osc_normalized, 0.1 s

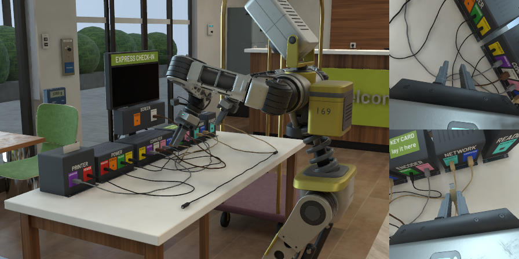R 514 -350 115, 50 0 -87, -1 -100 0, 14. L 472 106 114, 34 37 -87, 74 -68 0, 27. Base. Camera -456 1641 523, 47 -86 -20, -88 -48 0

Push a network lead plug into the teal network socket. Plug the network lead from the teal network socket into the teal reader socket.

[0.005, -0.030, -0.003, 0.000, 0.000, 0.000, 1.00, 0.000, 0.000, 0.000, 0.000, 0.000, 0.000, 0.51, 0.000, 0.000, 0.000]
